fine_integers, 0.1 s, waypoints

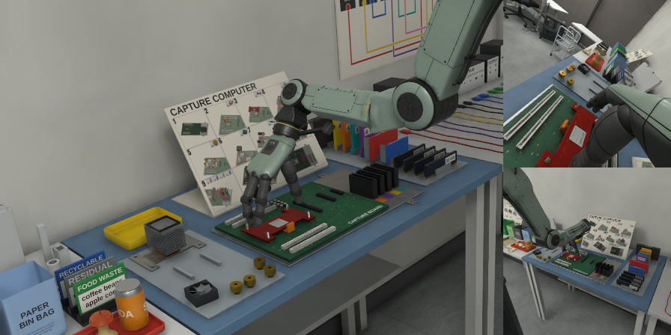R 550 144 863, -2 1 -100, -2 100 1, 115, tips 19 -13 147, 31 125 149, 8 126 150, -13 48 80. Base. Camera -511 1007 1493, 74 -56 -36, -63 -76 -11
55034,14390,86310,296,-31177,-151,11520,1932,-1330,14739,3070,12525,14915,842,12585,15015,-1345,4832,7951,0,0,0

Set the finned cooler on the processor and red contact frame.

55542,15392,86601,-248,-31179,-157,10313,1932,-230,14939,3070,11625,15015,841,11885,15015,-1343,4832,7938,9,0,-5
